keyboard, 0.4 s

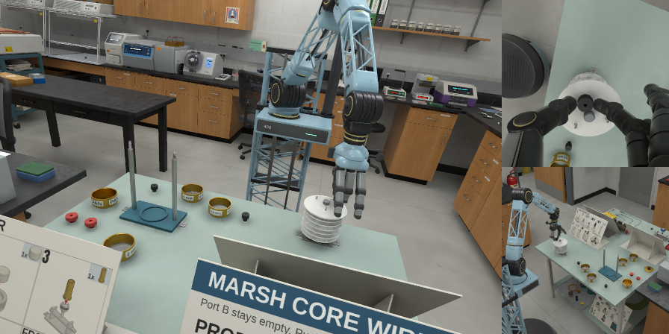R 326 449 815, 0 100 0, -2 0 -100, 25, tips 0 -26 175, 30 98 175, 0 23 177, -30 107 170. Base. Camera 619, 5 43 90, 99 -11 0

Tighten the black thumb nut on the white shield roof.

> d1 r1 q41 index 0 12 -8 middle 0 2 1 ring 0 9 -7
